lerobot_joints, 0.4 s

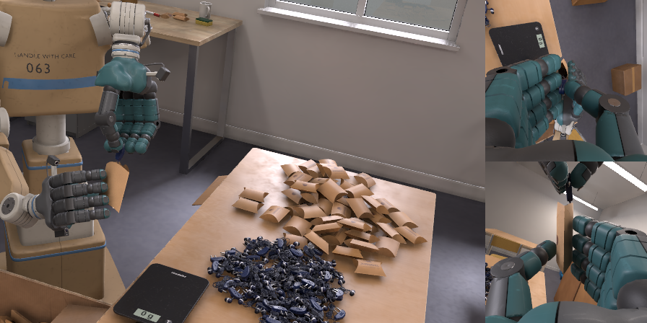R joints 53 4 29 149 -51 -70, 825 -13 300, 66 61 45, 48 -80 37, 22, tips 0 -28 181, 43 20 184, 14 20 184, -14 20 184, -43 20 184. L joints 99 8 20 20 -87 144, 807 22 419, 41 -15 -90, 50 -79 36, 3, tips 0 11 179, 43 -18 183, 14 -18 183, -14 -18 183, -43 -18 183. Torso joints 488. Camera 1932 -291 948, -79 44 -43, 43 90 12
{"right_j1.pos": 52.9, "right_j2.pos": 4.1, "right_j3.pos": 29.1, "right_j4.pos": 149.1, "right_j5.pos": -50.8, "right_j6.pos": -70.0, "right_grip.pos": 14, "right_thumb_x.pos": 0.0, "right_thumb_y.pos": -27.9, "right_thumb_z.pos": 180.6, "right_index_x.pos": 42.7, "right_index_y.pos": 19.9, "right_index_z.pos": 183.7, "right_middle_x.pos": 14.2, "right_middle_y.pos": 20.0, "right_middle_z.pos": 183.7, "right_ring_x.pos": -14.2, "right_ring_y.pos": 20.0, "right_ring_z.pos": 183.7, "right_little_x.pos": -42.7, "right_little_y.pos": 19.9, "right_little_z.pos": 183.7, "left_j1.pos": 99.2, "left_j2.pos": 7.5, "left_j3.pos": 20.4, "left_j4.pos": 20.3, "left_j5.pos": -87.3, "left_j6.pos": 144.0, "left_grip.pos": 2, "left_thumb_x.pos": 0.0, "left_thumb_y.pos": 10.8, "left_thumb_z.pos": 178.7, "left_index_x.pos": 42.7, "left_index_y.pos": -17.9, "left_index_z.pos": 183.1, "left_middle_x.pos": 14.2, "left_middle_y.pos": -17.9, "left_middle_z.pos": 183.1, "left_ring_x.pos": -14.2, "left_ring_y.pos": -17.9, "left_ring_z.pos": 183.1, "left_little_x.pos": -42.7, "left_little_y.pos": -17.8, "left_little_z.pos": 183.1, "t1.pos": 487.7}

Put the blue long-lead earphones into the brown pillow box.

{"right_j1.pos": 52.9, "right_j2.pos": 4.1, "right_j3.pos": 29.3, "right_j4.pos": 149.1, "right_j5.pos": -50.7, "right_j6.pos": -69.9, "right_grip.pos": 5, "right_thumb_x.pos": 0.0, "right_thumb_y.pos": -21.1, "right_thumb_z.pos": 178.7, "right_index_x.pos": 42.7, "right_index_y.pos": 17.0, "right_index_z.pos": 182.8, "right_middle_x.pos": 14.2, "right_middle_y.pos": 17.1, "right_middle_z.pos": 182.8, "right_ring_x.pos": -14.2, "right_ring_y.pos": 17.1, "right_ring_z.pos": 182.8, "right_little_x.pos": -42.7, "right_little_y.pos": 17.0, "right_little_z.pos": 182.8, "left_j1.pos": 98.6, "left_j2.pos": 7.5, "left_j3.pos": 21.5, "left_j4.pos": 20.2, "left_j5.pos": -87.8, "left_j6.pos": 144.2, "left_grip.pos": 0, "left_thumb_x.pos": 0.0, "left_thumb_y.pos": 7.7, "left_thumb_z.pos": 177.9, "left_index_x.pos": 42.7, "left_index_y.pos": -16.7, "left_index_z.pos": 183.1, "left_middle_x.pos": 14.2, "left_middle_y.pos": -16.6, "left_middle_z.pos": 182.9, "left_ring_x.pos": -14.2, "left_ring_y.pos": -16.7, "left_ring_z.pos": 182.9, "left_little_x.pos": -42.7, "left_little_y.pos": -16.1, "left_little_z.pos": 182.6, "t1.pos": 487.7}
